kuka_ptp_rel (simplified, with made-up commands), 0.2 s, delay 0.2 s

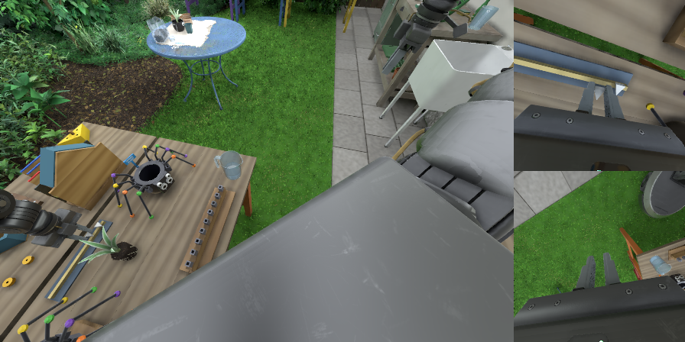R joints -15 129 -16 76 -56 48 -119, 395 -704 426, 12 7 -99, -54 84 0, 16. L joints 76 43 -103 63 -65 3 -18, 561 440 54, -1 -4 -100, 76 -65 1, 18. Torso joints 835. Base. Camera 110 -36 717, 46 -28 -84, -51 -86 0

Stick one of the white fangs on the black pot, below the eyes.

R: PTP_REL {A1 0.04, A2 0.01, A3 0.01, A4 0.05, A5 -0.02, A6 -0.03, A7 0.03}
L: PTP_REL {A1 -0.38, A2 2.08, A3 3.46, A4 6.50, A5 -1.04, A6 -2.46, A7 11.71}
L: GRIP(10.0)
